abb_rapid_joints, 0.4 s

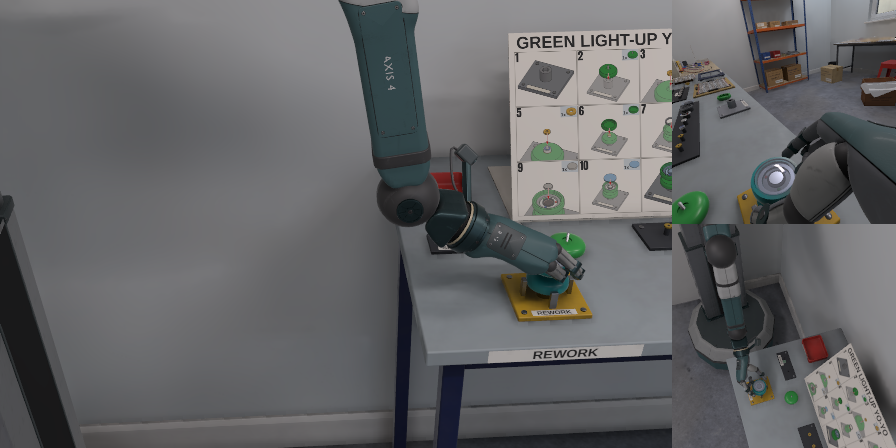R joints 11 102 69 -49 62, 671 -78 64, 62 42 -66, 57 -82 0, 43, tips 16 7 124, 15 86 125, 6 44 74. Torso joints 938. Camera 263 -808 627, 14 83 -53, 98 -17 -2
MoveAbsJ [10.7,101.8,69.0,-48.9,62.0], vmax, fine, tool0;
g_MoveTo 42.6;
Set_thumb [15.6,7.2,124.4];
Set_index [15.0,85.9,125.5];
Set_middle [6.3,43.6,73.9];
Set_torso [937.9];

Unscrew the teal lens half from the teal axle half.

MoveAbsJ [10.7,101.4,69.0,-47.7,60.7], vmax, fine, tool0;
g_MoveTo 32.2;
Set_thumb [14.9,14.1,124.4];
Set_index [15.0,77.6,125.5];
Set_middle [6.3,43.7,73.9];
